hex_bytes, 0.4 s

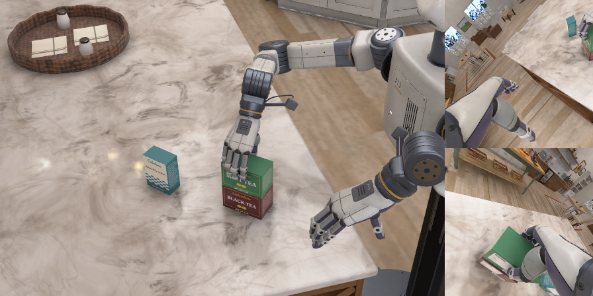R 25 1017 1178, 0 100 0, -42 0 -91, 62, tips 15 9 124, 21 86 125, 3 85 125, -13 84 121, -27 83 109. L 200 821 756, 0 100 0, 100 0 -6, 96, tips 15 12 123, 21 -106 124, 4 -106 125, -13 -107 122, -28 -104 102. Camera 2072, -3 63 78, 100 4 0

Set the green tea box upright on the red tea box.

7FF8017F88008008002907FD6A480D8008F48007FF8D88027FF8AF8017FC8B17E5800800800800800800000800800800800800800800800800800800800800800800
